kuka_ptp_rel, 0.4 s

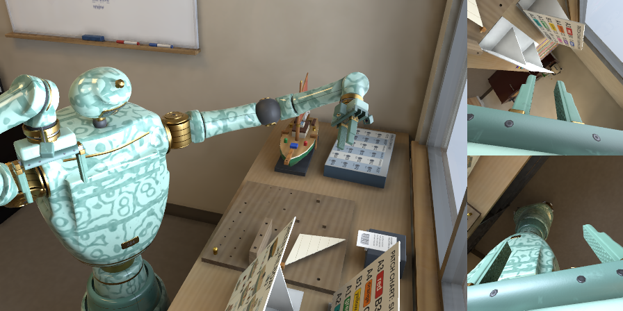R joints 148 47 -86 112 -97 144 -160, 304 -199 1278, 0 0 -100, 0 -100 0, 110. L joints 102 71 -57 46 -98 124 16, 516 533 1220, 49 -72 -50, 70 -2 71, 30. Torso joints 305. Base. Camera 1151 -384 1800, -67 54 -50, 63 78 -1

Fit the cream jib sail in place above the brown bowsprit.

R: PTP_REL {A1 0.01, A2 -0.06, A3 0.06, A4 0.02, A5 0.05, A6 -0.01, A7 0.10}
L: PTP_REL {A1 0.00, A2 0.04, A3 -0.01, A4 -0.03, A5 0.00, A6 0.05, A7 -0.08}
SET_base({forward 22.4, left 6.5, turn_left -6.85})
